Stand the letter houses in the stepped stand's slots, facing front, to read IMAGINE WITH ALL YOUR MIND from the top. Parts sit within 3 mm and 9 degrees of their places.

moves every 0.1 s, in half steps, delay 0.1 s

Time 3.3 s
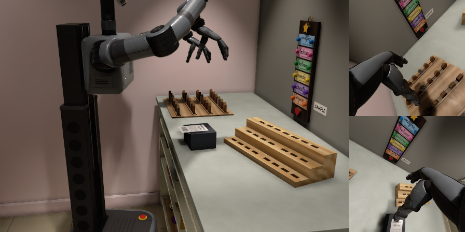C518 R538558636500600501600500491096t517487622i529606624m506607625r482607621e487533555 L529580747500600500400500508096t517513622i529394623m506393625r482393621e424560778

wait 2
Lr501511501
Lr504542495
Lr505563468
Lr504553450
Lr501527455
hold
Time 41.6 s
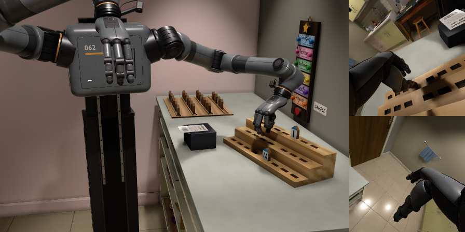C518 R465542459501600500529500404096t517487622i529606623m506607625r482607621e371517476 L580614565500600499580501559021t516471623i525435624m506434624r487460565e534562637

L500472610502452501500r500500501e415508557
L500476610501452503500e414518544
L500480610500452500500e416528529
L500482610502454501500m500501500e422530519
L498482609502454501500
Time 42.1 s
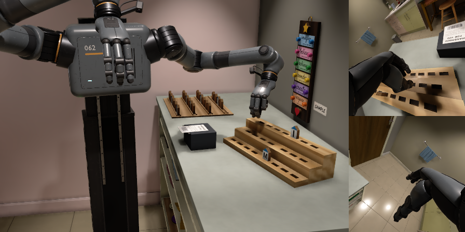C518 R465542459501600500529500404096t517487622i529606623m506607625r482607621e371517476 L580607594501600499546501589021t516471623i525435624m506434624r487460567e511567648

L500482610502454501500e437512512
L500484610500454500500e445518504
L499488596500458500500e456512502
L498490581502466501500
L501492558502476501500
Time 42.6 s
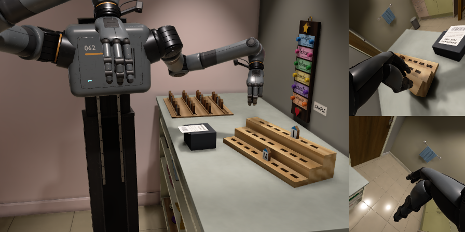C518 R465542459501600500529500404096t517487622i529606623m506607625r482607621e371517476 L579603622500600499507501600020t516471623i525435624m506435624r487460567e498570650

L500494539500484500500
L499498519500490500500
L500500506
hold
hold
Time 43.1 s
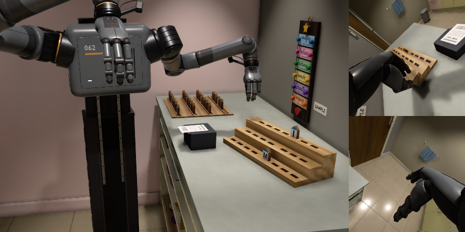C518 R465542459501600500529500404096t517487622i529606623m506607625r482607621e371517476 L579602629500600500496500600020t516471623i525435624m506435624r487460567e496569650

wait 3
B500500501
B499500503
B498500506
B497500508
B496500510
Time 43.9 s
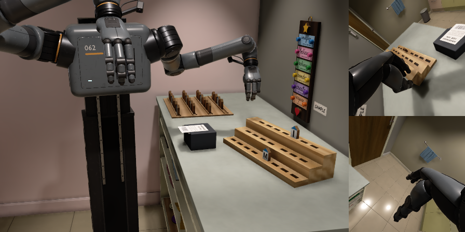C518 R467542460501600500530500405096t517487622i529606623m506607625r482607621e372517476 L578602632500600500495500600020t516471623i525435624m506435624r487460567e494569652

B496500511
B495500512
B495500513
B494500514
B494500515
